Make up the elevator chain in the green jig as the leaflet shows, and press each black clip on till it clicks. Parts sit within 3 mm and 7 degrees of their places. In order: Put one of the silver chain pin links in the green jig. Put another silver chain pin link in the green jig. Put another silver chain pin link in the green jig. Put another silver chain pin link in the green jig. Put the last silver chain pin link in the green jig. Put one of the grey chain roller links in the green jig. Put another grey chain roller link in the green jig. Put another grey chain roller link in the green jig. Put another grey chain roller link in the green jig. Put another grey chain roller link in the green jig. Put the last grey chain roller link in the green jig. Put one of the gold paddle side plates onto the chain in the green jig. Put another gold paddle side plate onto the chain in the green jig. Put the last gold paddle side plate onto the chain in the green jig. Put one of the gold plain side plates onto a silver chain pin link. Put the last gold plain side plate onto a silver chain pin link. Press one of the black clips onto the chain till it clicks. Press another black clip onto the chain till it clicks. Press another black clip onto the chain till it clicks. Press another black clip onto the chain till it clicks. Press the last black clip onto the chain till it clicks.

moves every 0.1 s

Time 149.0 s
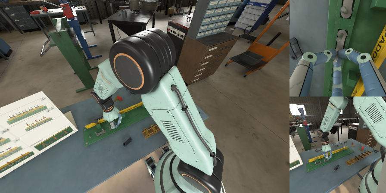C551 R453650313509597480490521597005t500488646i508506645m492504646e499526296 E472552

hold
Rm499501500
Rm498501500
Ri501501501m497502501
Rt500499501i502501501
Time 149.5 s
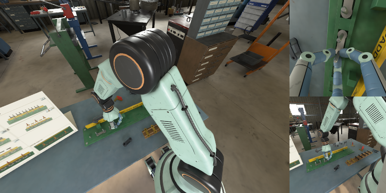C551 R453651313509597480491521597010t500486646i511507645m489506646e498526296 E472552

hold
Rm499501500
R500499501i501500500m499501500
R500491501
R500482500t500496500i504502500m497502500
